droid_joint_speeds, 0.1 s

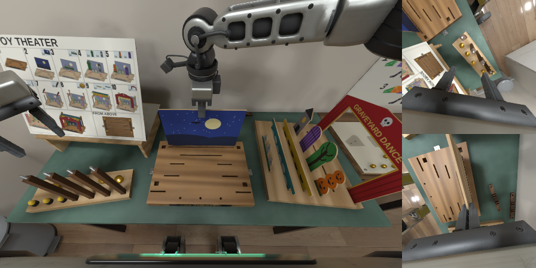R joints 103 12 -105 89 -76 79 -16, 438 -2 221, 0 0 -100, 100 -1 0, 3. L joints 144 87 -127 132 -77 101 -89, 289 330 286, 0 0 -100, -71 70 0, 60. Torso joints 424. Base. Head 0 52. Camera 115 0 530, 61 0 -79, 0 -100 0

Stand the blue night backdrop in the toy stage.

[-0.02, -0.01, -0.01, -0.01, 0.00, 0.00, -0.03, 1.00, 0.00, 0.00, 0.00, 0.00, 0.00, 0.00, 0.01, 0.46, 0.000, 0.000, 0.000, 0.00, 0.00, 0.00]
